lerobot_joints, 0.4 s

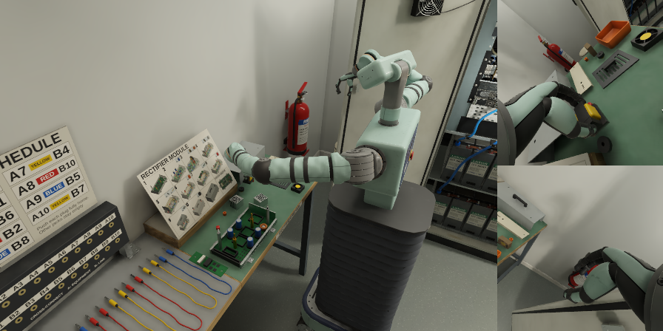R joints 134 134 -99 137 -121 103 -172, 297 -409 370, 0 0 -100, 98 -18 0, 39, tips 13 14 105, 20 64 106, 5 65 105. L joints 76 40 -81 63 137 -60 -44, 562 93 88, 0 1 -100, -12 99 1, 38, tips 13 -12 105, 20 -63 105, 5 -63 105. Torso joints 322. Base. Camera -119 1124 995, 45 -69 -57, -85 -53 -4
{"right_j1.pos": 133.9, "right_j2.pos": 133.8, "right_j3.pos": -99.3, "right_j4.pos": 137.4, "right_j5.pos": -120.8, "right_j6.pos": 102.6, "right_j7.pos": -172.1, "right_grip.pos": 48, "right_thumb_x.pos": 12.9, "right_thumb_y.pos": 13.5, "right_thumb_z.pos": 104.9, "right_index_x.pos": 20.0, "right_index_y.pos": 64.5, "right_index_z.pos": 105.8, "right_middle_x.pos": 5.4, "right_middle_y.pos": 64.8, "right_middle_z.pos": 105.5, "left_j1.pos": 76.4, "left_j2.pos": 39.5, "left_j3.pos": -81.1, "left_j4.pos": 62.9, "left_j5.pos": 136.9, "left_j6.pos": -59.6, "left_j7.pos": -44.2, "left_grip.pos": 47, "left_thumb_x.pos": 12.6, "left_thumb_y.pos": -12.5, "left_thumb_z.pos": 104.8, "left_index_x.pos": 20.0, "left_index_y.pos": -63.2, "left_index_z.pos": 105.3, "left_middle_x.pos": 5.1, "left_middle_y.pos": -63.2, "left_middle_z.pos": 105.5, "t1.pos": 322.3, "forward.pos": 0.0, "left.pos": 0.0, "turn_left.pos": 0.0}

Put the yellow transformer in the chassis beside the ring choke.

{"right_j1.pos": 134.6, "right_j2.pos": 133.9, "right_j3.pos": -100.4, "right_j4.pos": 137.4, "right_j5.pos": -121.3, "right_j6.pos": 102.6, "right_j7.pos": -172.2, "right_grip.pos": 48, "right_thumb_x.pos": 12.8, "right_thumb_y.pos": 13.3, "right_thumb_z.pos": 104.8, "right_index_x.pos": 20.0, "right_index_y.pos": 64.5, "right_index_z.pos": 105.8, "right_middle_x.pos": 5.4, "right_middle_y.pos": 64.2, "right_middle_z.pos": 105.4, "left_j1.pos": 91.0, "left_j2.pos": 64.2, "left_j3.pos": -100.9, "left_j4.pos": 100.7, "left_j5.pos": 105.0, "left_j6.pos": -32.2, "left_j7.pos": 8.8, "left_grip.pos": 29, "left_thumb_x.pos": 14.7, "left_thumb_y.pos": -41.5, "left_thumb_z.pos": 96.7, "left_index_x.pos": 18.9, "left_index_y.pos": -49.0, "left_index_z.pos": 102.3, "left_middle_x.pos": 4.7, "left_middle_y.pos": -48.9, "left_middle_z.pos": 101.2, "t1.pos": 324.0, "forward.pos": 0.0, "left.pos": 0.0, "turn_left.pos": 0.0}
